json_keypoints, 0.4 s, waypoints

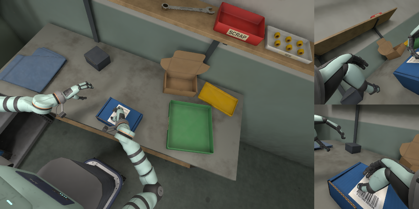R 475 38 940, -4 60 -80, 96 25 14, 26, tips 13 20 104, 18 58 105, 4 59 106. L 488 201 997, 58 -32 -75, -76 13 -64, 60, tips 13 -3 105, 18 -75 105, 3 -76 105. Base. Camera 277 -215 1757, 42 9 -90, 49 -86 15
{"right": {"points": [479.1, -33.8, 1036.4, 452.4, 31.9, 936.8, 496.9, 43.5, 943.4], "thumb": [12.7, 19.7, 104.4], "index": [17.7, 58.5, 105.3], "middle": [3.5, 59.0, 105.6]}, "left": {"points": [418.8, 238.9, 1086.6, 458.2, 205.9, 971.0, 518.7, 195.2, 1022.4], "thumb": [12.8, -2.8, 104.5], "index": [17.7, -75.5, 105.5], "middle": [3.1, -75.6, 105.4]}, "base": [0.0, 0.0, 0.000]}

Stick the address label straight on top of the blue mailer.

{"right": {"points": [467.0, -35.3, 1032.8, 440.6, 30.4, 933.3, 484.2, 41.9, 939.8], "thumb": [12.6, 20.4, 104.6], "index": [17.7, 58.7, 105.4], "middle": [3.1, 58.7, 104.9]}, "left": {"points": [432.4, 254.6, 1092.5, 466.4, 218.5, 976.2, 528.3, 206.7, 1025.4], "thumb": [12.8, -3.6, 104.5], "index": [17.6, -75.7, 105.5], "middle": [3.2, -75.8, 105.4]}, "base": [0.0, -0.4, 0.001]}
